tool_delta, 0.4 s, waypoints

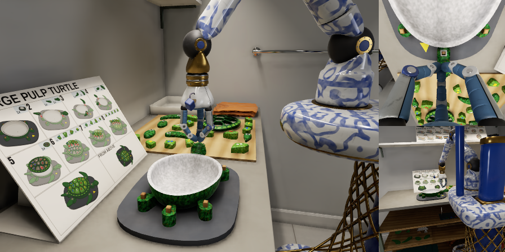R 21 245 687, 1 100 0, -73 0 69, 0, tips 0 -9 144, 6 3 144, -7 3 143. Base. Camera 1149, 0 29 96, 100 1 0

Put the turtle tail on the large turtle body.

R391506506500500452551t500476503i522513503m477514503 B500500500
